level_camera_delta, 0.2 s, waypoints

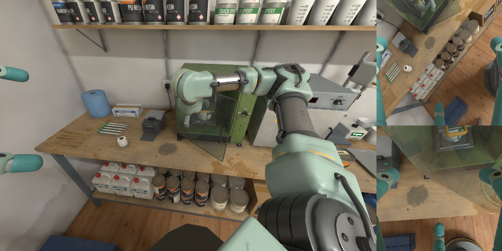R 14 309 531, 6 73 68, 72 44 -54, 119, tips 0 -67 147, 59 33 147, -59 34 147. L -238 114 138, 41 64 64, 82 4 -57, 142, tips 0 82 147, 71 -41 147, -71 -41 147. Camera 644, 0 59 80, 100 0 0

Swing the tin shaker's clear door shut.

R547505547504486498501t500500500i500500499m500500500 L500500500
